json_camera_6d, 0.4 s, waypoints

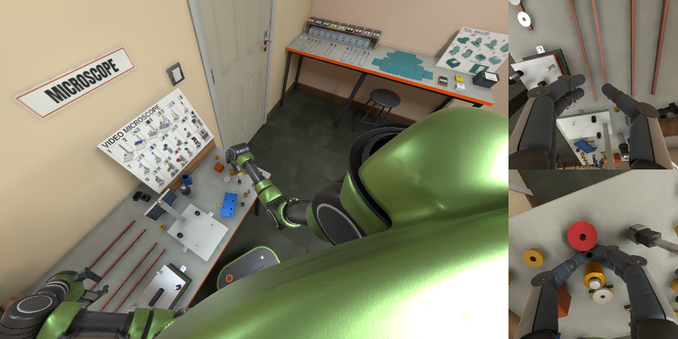R -107 -7 1012, 5 52 85, 73 56 -39, 17, tips 0 -20 147, 12 8 147, -12 20 146. L -525 389 572, 0 52 85, -66 -64 39, 24, tips 0 21 145, 12 -20 146, -12 -20 146. Base. Camera 879, 0 -52 -85
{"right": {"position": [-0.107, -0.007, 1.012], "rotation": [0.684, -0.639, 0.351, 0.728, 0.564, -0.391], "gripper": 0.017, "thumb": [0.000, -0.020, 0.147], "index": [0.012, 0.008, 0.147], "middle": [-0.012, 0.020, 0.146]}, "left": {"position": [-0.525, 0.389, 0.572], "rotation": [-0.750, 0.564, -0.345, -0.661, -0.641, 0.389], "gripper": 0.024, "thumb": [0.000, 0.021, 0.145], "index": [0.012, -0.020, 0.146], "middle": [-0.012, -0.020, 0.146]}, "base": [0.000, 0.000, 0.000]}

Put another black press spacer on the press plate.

{"right": {"position": [-0.107, -0.019, 0.993], "rotation": [0.684, -0.640, 0.351, 0.728, 0.563, -0.391], "gripper": 0.002, "thumb": [0.000, -0.018, 0.146], "index": [0.012, 0.004, 0.145], "middle": [-0.012, 0.021, 0.146]}, "left": {"position": [-0.525, 0.389, 0.572], "rotation": [-0.750, 0.564, -0.345, -0.661, -0.642, 0.388], "gripper": 0.024, "thumb": [0.000, 0.021, 0.145], "index": [0.012, -0.020, 0.146], "middle": [-0.012, -0.020, 0.147]}, "base": [0.000, 0.000, 0.000]}
